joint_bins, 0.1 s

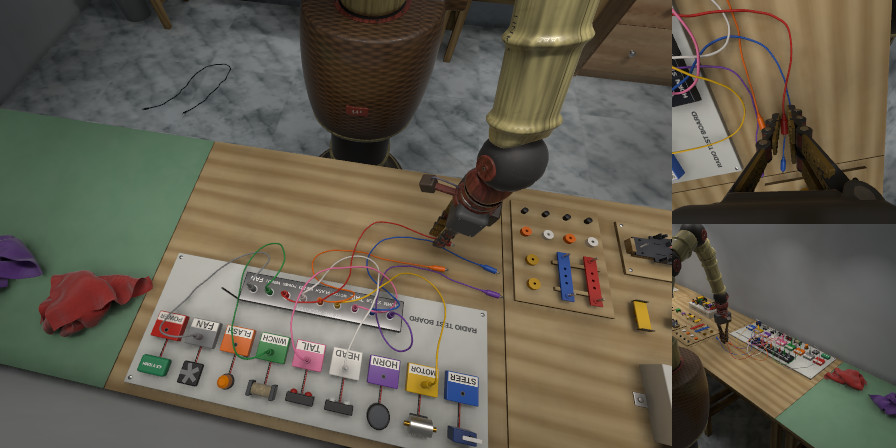R joints -26 35 24 97 -4 26 -49, 528 236 63, -1 -4 -100, -98 19 0, 11. Torso joints 285. Base. Camera 817 70 680, -41 -9 -91, -18 98 -1

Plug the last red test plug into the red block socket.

132 129 126 125 114 138 134 0 128 128 128 128
